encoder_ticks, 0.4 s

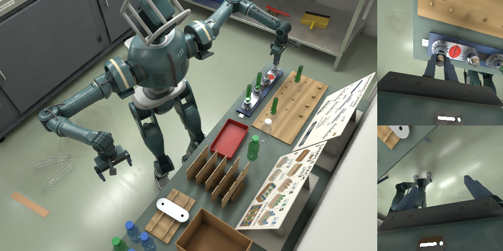R joints 64 87 -53 114 -87 100 -153, 356 -420 198, 0 0 -100, 0 -100 0, 110. L joints 84 119 -94 103 91 -81 4, 197 611 111, -1 0 -100, 34 -94 0, 19. Torso joints 430. Base. Camera 1092 -471 1350, -52 29 -80, 55 83 -6
2775,3036,1443,3350,1061,3189,312,110,3003,3398,982,3218,3080,1127,2096,19,430,0,0,2048

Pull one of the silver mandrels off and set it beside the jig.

2775,3036,1443,3349,1061,3190,313,110,3000,3350,986,3120,3092,1125,2045,9,430,0,0,2048
